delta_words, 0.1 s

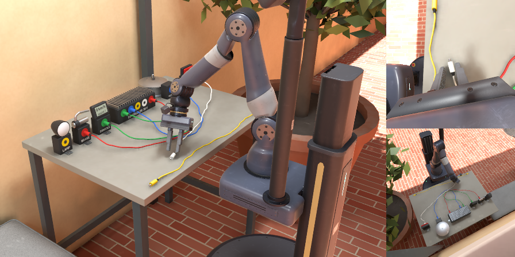R -66 850 1462, -14 89 -43, -95 0 31, 26. Base. Camera 886, 0 46 89, 100 -1 0

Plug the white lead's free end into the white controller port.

R left 1 down 17 near 2 tipaway 0 B500500500
